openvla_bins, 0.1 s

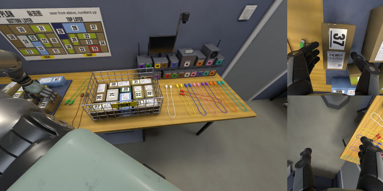R 454 60 241, 0 66 75, -54 -63 55, 126, tips 0 -75 145, 23 74 147, 0 74 147, -23 74 147. L -660 26 693, 1 65 76, -100 7 -5, 85, tips 0 52 145, 23 -50 147, 0 -51 147, -23 -51 147. Base. Head 29 49. Camera 615, 0 -66 -75

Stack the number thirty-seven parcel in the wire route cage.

128 128 128 128 128 128 255 128 128 128 128 128 128 128 128 128 128 128 128 128 131 133 128 128 128 174 128 128 128 128 128 128 128 128 128 128 128 128 128 128 128 128 128
